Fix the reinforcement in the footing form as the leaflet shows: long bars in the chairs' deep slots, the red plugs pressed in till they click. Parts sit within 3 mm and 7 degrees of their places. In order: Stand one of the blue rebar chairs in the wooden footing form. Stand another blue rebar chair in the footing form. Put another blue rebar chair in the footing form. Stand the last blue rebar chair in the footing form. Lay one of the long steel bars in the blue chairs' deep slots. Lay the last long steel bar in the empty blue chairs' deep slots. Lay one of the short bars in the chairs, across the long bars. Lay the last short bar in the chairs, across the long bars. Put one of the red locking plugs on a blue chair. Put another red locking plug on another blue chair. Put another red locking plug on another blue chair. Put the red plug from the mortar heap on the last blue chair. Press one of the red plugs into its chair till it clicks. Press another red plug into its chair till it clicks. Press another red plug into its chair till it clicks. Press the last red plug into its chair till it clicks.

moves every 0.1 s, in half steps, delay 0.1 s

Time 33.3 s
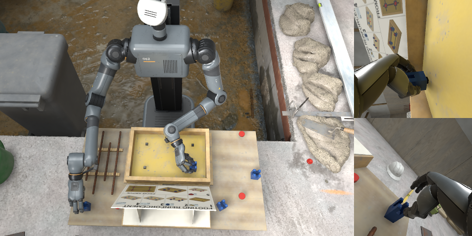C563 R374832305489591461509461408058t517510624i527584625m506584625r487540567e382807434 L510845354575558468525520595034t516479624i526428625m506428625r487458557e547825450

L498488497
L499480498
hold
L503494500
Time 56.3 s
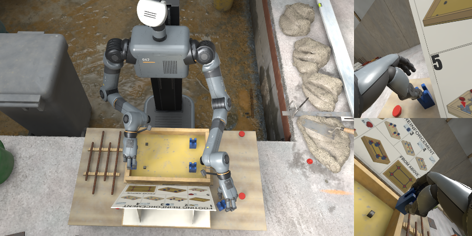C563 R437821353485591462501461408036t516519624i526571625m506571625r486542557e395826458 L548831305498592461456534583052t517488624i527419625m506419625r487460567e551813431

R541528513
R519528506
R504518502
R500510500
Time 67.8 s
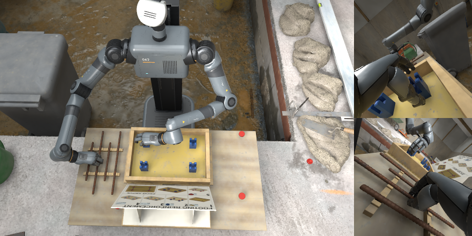C563 R382853365526597499597474497005t517535624i524556626m506557625r487540564e363800447 L446841389462592509592538502073t517502623i527412625m506412625r487460566e558813435

R500484500m500494497 L501486502t500497500
R500470500r500500497 L501472502
R500446500 L501450502
R501424502500502500500 L503428500e502488486
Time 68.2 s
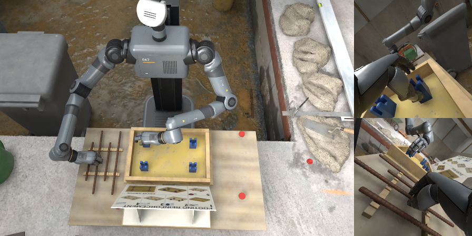C563 R382850365526597499597474497005t516535624i524556625m506557624r487540561e363799448 L446838389462592509592538502066t517495624i527412625m506412625r487460566e558812435

R508406501500504500500r500501498e474474516 L515412497499498498500
R519402506500508500500e473474524 L531408495496494498500
R545424512500520500500 L562432491495488496500
R570456519499532498500r500501498 L590464485492482496500
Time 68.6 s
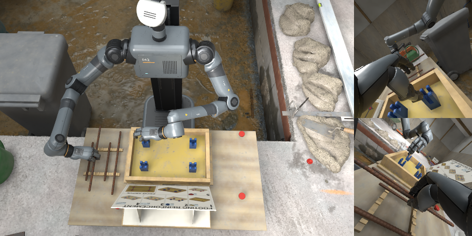C563 R383831366525597498597474494005t516535624i524556625m506557624r487541558e358794451 L450820388463592507593537503066t517495624i527412625m506412625r487460566e561808432

R582482523499536498500 L605486482491480494500
R584492522500538500500 L608496480491480494500
R581498521502538499500 L605502479493480493500
R581500521499538498500 L605502479493480493500
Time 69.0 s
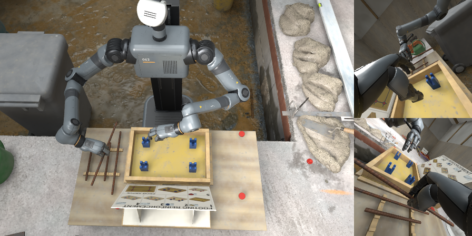C563 R400826370524597492592475470005t516535624i524556625m506557624r486542556e355797465 L471815384466594496593534514066t517495624i527412625m506412625r487460566e576803442

R584500522499538498500 L605500479490480493500
R585498523499538498500 L608500480490478493500
R584498522500538500500 L608502480491478494500e534478569
R584498522500536500500 L607502478491480494500e526480565
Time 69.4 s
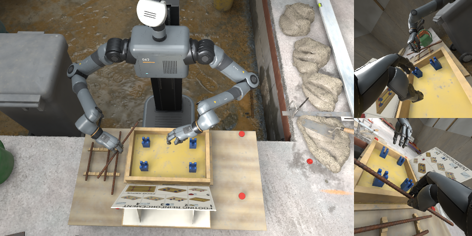C563 R417826374521597485580474445005t516535624i524556625m506557624r486542556e355799474 L494815379472595485591531527066t517495624i527412625m506412625r487460566e587797457

R584498522499536498500 L604502478491480491500e520480559
R585498520499538498500 L606500477491478491500
R584496522498538501500 L605500479491478494500
R585496520498538501500 L605502479491480494500
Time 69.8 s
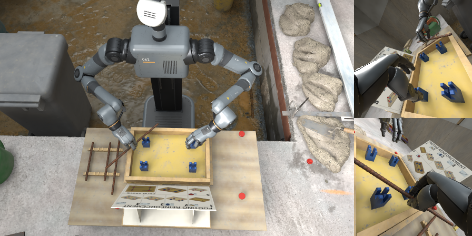C563 R435826379517597480561474425005t516535624i524556625m506557624r486542556e363809477 L518815374480595474587529539066t517495624i527412625m506412625r487460566e591793470

R584496519498538501500 L605502479491480491500
R582496518498538501500t504518494r500501500 L604500478491478491500
R582496518498538501500 L592502481491480494500
R583496520500538500500 L577504485492484496500
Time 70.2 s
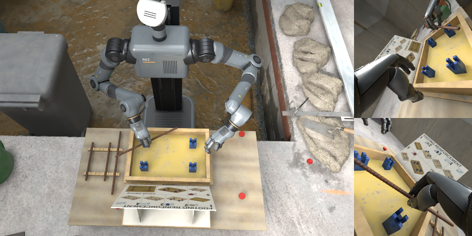C563 R453826383510597476538474411005t516535624i524556625m506557624r486542556e381823474 L541815369489593466582528550066t517495624i527412625m506412625r487460566e592791480

R583496520500536500500 L556506490495490496500
R580498520498536501500 L534508493498494497500
R573502517498532501500e570510458 L515506497
R560508516500528500500e549502455
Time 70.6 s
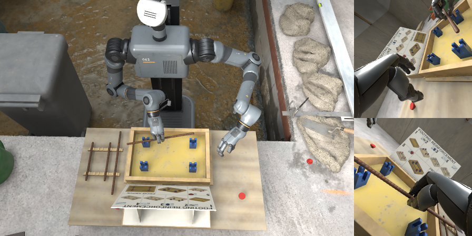C563 R471826387503597474511474404005t517535624i524556625m506557624r486543556e403830469 L554817367494592461578528556066t517495624i527412625m506412625r487460566e592792483

R539516510500518500500
R518520505500508500500
R507516503
R501506502 L498500501
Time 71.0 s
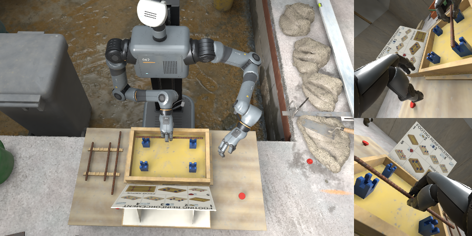C563 R480830389499597474497474404005t517535624i524556625m506557624r486543556e411830464 L555817366495592461578528556066t517495624i527412625m506412625r487460566e592792483

hold
hold
hold
R496510498e488498496
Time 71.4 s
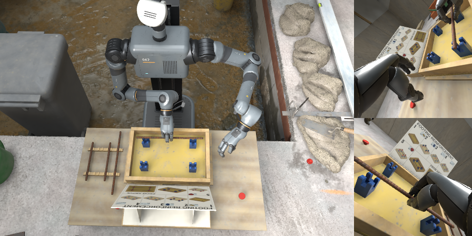C563 R481831389499597474497474404005t517535624i524556625m506557624r486543556e410831464 L555817366495592461578528556066t517495624i527412625m506412625r487460566e592792483

R494522495500500497500e477496495
R493528493e477498499
R495530496500500497500e483500507
R497530500e487500509
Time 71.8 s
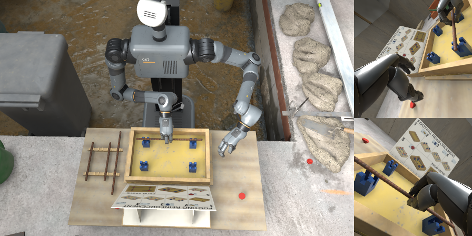C563 R480835388501597474497474403005t517535624i524556625m506557624r486543556e407830463 L555817366495592461578528556066t517495624i527412625m506412625r487460566e592792483

R500526500
R500526500
R501526502
R501522502
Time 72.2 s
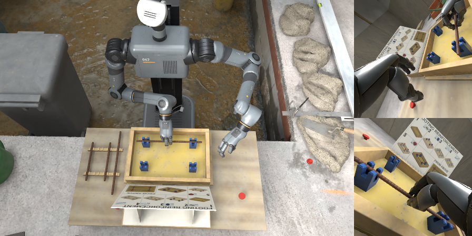C563 R479841388501597474497474403005t517535624i524556626m506557624r486543556e405830465 L555817367495592461578528556066t517495624i527412625m506412625r487460566e592792483

R500520500
R498512501
R498506501
hold
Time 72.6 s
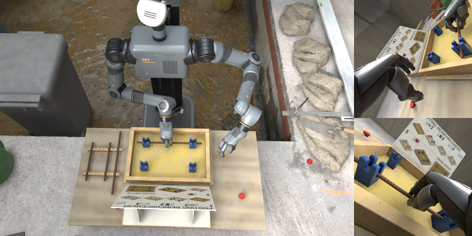C563 R479846388501597474497474403005t517535624i524556626m506557624r486543556e404830466 L555817367495592461578528556066t517495624i527412625m506412625r487460566e592792483

hold
R500502500t502513496i499492497m500496498
Rt500504499i500497499m500499499
R500500500t500499500i500501500m500501500
Rt500498500i500501500m500501500
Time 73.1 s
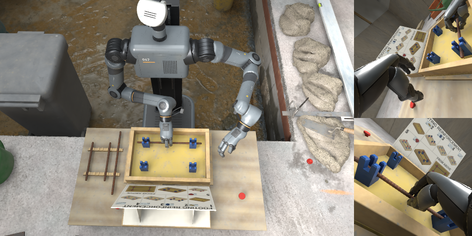C563 R479846388501597474497474403006t517535624i524557626m506558624r486543556e404830467 L555817367495592461578528556066t517495624i527412625m506412625r487460566e592792483

Rt500498500i500502500m500502500
Rt500498500i500502500m500502500
Rt500495500i501507499m500505500r500499502
R500498500t500492500i501510499m500509500r500499505
R500486500t500494499m500507500r500499505
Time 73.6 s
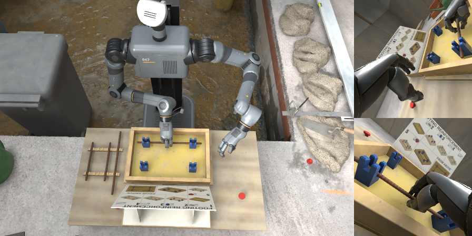C563 R479846388501597474497474403014t517531624i525561625m506562624r486543557e404830467 L555817367495592461578528556066t517495624i527412625m506412625r487460566e592792483

R500470500t500496500i500505500r500499505
R500448500t500499500i500501500r500499505
R497430500t500501500i500499500m500499500r500499504e514498478
R482418495500490500500r500499503
